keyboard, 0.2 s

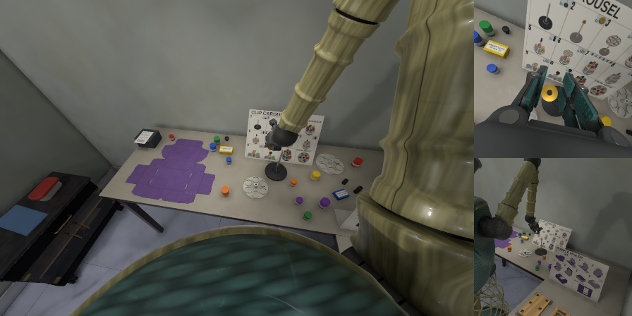R 173 543 568, 3 77 64, 100 0 -4, 31. Base. Camera 780, 0 76 65, 100 0 0

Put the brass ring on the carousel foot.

> d20 r1 x6
